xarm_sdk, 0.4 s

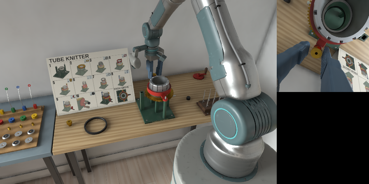R 540 235 153, -1 0 -100, -52 85 0, 33. Base. Camera -370 258 727, 80 4 -60, 4 -100 -3
arm.set_servo_cartesian([539.8, 235.2, 152.6, 179.8, -0.2, -148.7])
arm.set_gripper_position(315)
base.move(0.0, 0.0, 0.0)

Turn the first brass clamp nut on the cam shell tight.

arm.set_servo_cartesian([533.3, 223.8, 152.9, 179.6, 0.0, -94.1])
